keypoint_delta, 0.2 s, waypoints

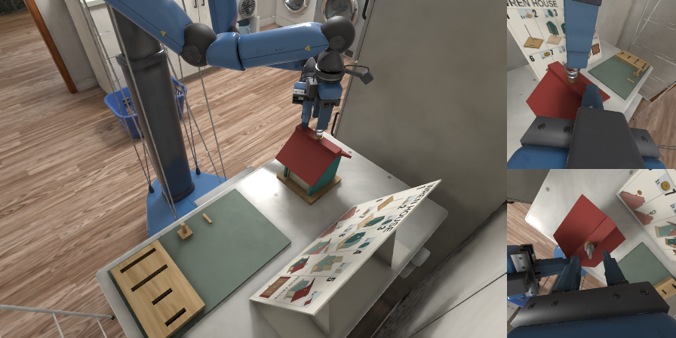R 187 501 644, 2 100 -1, 6 -1 -100, 42. L 160 552 696, -17 35 -92, -98 1 19, 0. Base. Camera 1605, 1 74 68, 100 -2 0

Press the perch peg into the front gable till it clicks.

R461492491515502490526495491 L499506499500505501500505501 B500500500
